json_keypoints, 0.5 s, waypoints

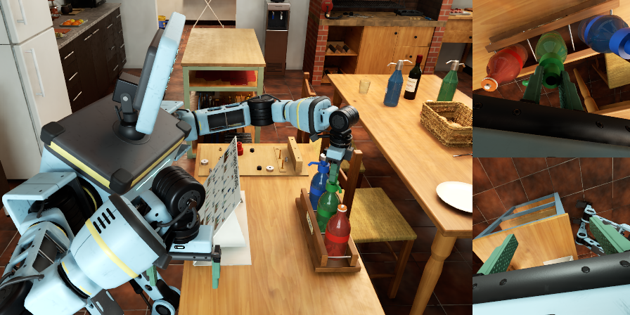R 421 -298 359, 0 -1 -100, -94 -34 0, 110. L 615 368 253, 0 0 -100, 12 99 0, 24. Base. Camera 699 -749 941, -31 80 -50, 93 37 2
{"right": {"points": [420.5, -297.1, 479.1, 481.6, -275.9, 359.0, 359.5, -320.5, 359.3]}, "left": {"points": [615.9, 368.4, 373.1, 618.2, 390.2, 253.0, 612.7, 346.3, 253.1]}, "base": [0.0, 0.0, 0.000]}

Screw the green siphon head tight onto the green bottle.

{"right": {"points": [420.5, -297.0, 479.2, 481.6, -275.8, 359.1, 359.5, -320.4, 359.4]}, "left": {"points": [615.9, 368.4, 373.1, 619.1, 396.5, 253.0, 611.9, 339.9, 253.1]}, "base": [0.0, 0.1, 0.000]}
